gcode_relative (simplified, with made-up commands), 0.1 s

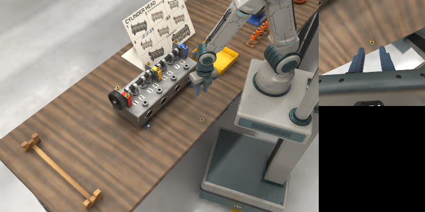R 342 141 174, 0 0 -100, -69 -72 1, 29. Base. Camera 198 1098 1312, 20 -57 -80, -94 -33 0

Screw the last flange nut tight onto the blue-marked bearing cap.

M100 (base) -14.4 0.0 0.2
